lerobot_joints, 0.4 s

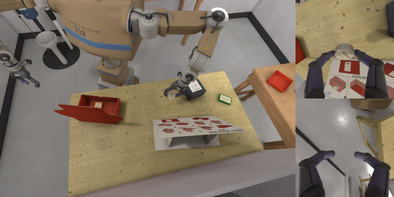R joints 98 50 -107 113 -73 -9 61, 390 -322 133, 17 0 -98, -1 100 0, 45, tips 0 -31 130, 0 30 130. L joints 77 115 -91 127 -67 6 31, 160 494 130, 12 -19 -97, -32 92 -22, 47, tips 0 32 146, 0 -32 146. Torso joints 545. Base. Camera 560 433 889, -40 -9 -91, -32 95 5
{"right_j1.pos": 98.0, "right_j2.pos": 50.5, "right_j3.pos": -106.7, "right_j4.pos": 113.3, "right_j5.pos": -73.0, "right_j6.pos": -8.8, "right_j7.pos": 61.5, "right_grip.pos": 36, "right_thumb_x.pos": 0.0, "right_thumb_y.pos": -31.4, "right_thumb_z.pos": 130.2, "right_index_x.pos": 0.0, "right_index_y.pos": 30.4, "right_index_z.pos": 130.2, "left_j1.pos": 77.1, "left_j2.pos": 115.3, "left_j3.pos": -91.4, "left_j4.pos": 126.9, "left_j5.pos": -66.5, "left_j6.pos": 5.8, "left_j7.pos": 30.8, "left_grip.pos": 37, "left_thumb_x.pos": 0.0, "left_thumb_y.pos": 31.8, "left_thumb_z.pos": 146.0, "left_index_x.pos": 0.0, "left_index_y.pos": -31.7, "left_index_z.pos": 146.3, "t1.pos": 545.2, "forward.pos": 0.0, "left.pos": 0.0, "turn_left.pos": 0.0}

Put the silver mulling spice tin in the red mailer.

{"right_j1.pos": 98.1, "right_j2.pos": 50.5, "right_j3.pos": -106.7, "right_j4.pos": 113.4, "right_j5.pos": -73.0, "right_j6.pos": -8.9, "right_j7.pos": 61.5, "right_grip.pos": 36, "right_thumb_x.pos": 0.0, "right_thumb_y.pos": -31.4, "right_thumb_z.pos": 130.1, "right_index_x.pos": 0.0, "right_index_y.pos": 30.9, "right_index_z.pos": 129.8, "left_j1.pos": 76.5, "left_j2.pos": 97.6, "left_j3.pos": -88.7, "left_j4.pos": 131.6, "left_j5.pos": -64.3, "left_j6.pos": 6.0, "left_j7.pos": 30.7, "left_grip.pos": 25, "left_thumb_x.pos": 0.0, "left_thumb_y.pos": 21.7, "left_thumb_z.pos": 144.0, "left_index_x.pos": 0.0, "left_index_y.pos": -16.8, "left_index_z.pos": 143.4, "t1.pos": 545.3, "forward.pos": 0.0, "left.pos": 0.1, "turn_left.pos": 0.0}
